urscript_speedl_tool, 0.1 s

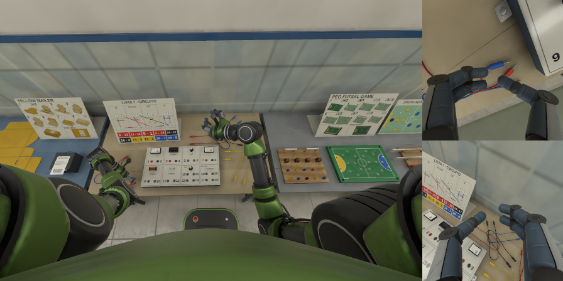R -4 605 441, -38 41 83, 78 -33 53, 22, tips 0 -20 145, 12 19 147, -12 19 147. L -494 961 263, 0 100 1, 80 0 -60, 15, tips 0 16 130, 12 -15 131, -12 -16 130. Base. Head 0 62. Camera 1004, 0 88 47, 100 0 0

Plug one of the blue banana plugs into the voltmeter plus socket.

speedl(in_tool([0.000, 0.000, 0.000, 0.00, 0.00, 0.00]), a=5) # right
rq_move(209) # right
set_thumb([0.000, 0.000, 0.000]) # right
set_index([0.000, 0.000, 0.000]) # right
set_middle([0.000, 0.000, 0.000]) # right
speedl(in_tool([-0.007, -0.011, -0.002, -0.01, 0.01, 1.33]), a=5) # left
rq_move(224) # left
set_thumb([0.000, 0.000, 0.000]) # left
set_index([0.000, 0.000, 0.000]) # left
set_middle([0.000, 0.000, 0.000]) # left
set_base([0.000, 0.000, 0.00])
set_head([0.00, 0.00])
